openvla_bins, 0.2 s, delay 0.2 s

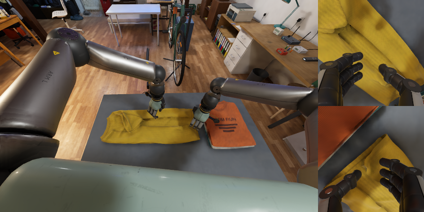R 244 117 715, -6 65 75, -55 61 -57, 35, tips 0 -28 145, 23 25 146, 0 25 147, -23 25 147. L -10 39 709, 0 57 82, 73 -56 39, 31, tips 0 24 145, 23 -24 146, 0 -24 147, -23 -24 147. Base. Head 5 55. Camera 735, 0 -57 -82

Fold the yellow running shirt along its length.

128 131 125 130 146 149 59 128 128 127 128 128 128 128 128 128 128 128 128 141 124 134 128 140 146 64 128 128 128 128 128 128 128 128 128 128 128 128 128 128 128 128 128
